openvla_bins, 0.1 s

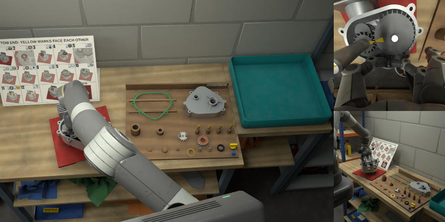R -319 94 1500, -4 52 85, 100 -3 6, 9, tips 0 -19 158, 30 100 174, 0 14 160, -30 100 174. Base. Camera 1441, 4 -54 -84

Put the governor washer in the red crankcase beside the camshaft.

128 128 128 128 128 128 0 128 128 128 128 128 128 128 129 128 128 128 128 128 128 128
